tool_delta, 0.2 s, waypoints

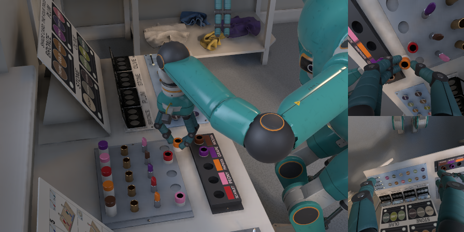R 126 561 1182, 0 100 0, 0 0 -100, 126, tips 0 -75 146, 12 74 147, -12 74 147. L 10 763 916, 4 100 -1, -94 4 33, 16, tips 0 16 145, 12 -16 146, -12 -16 147. Camera 816, 0 60 80, 100 0 0

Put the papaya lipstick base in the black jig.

R500500500 L519429497500501500485t500493497i500505498m500505498
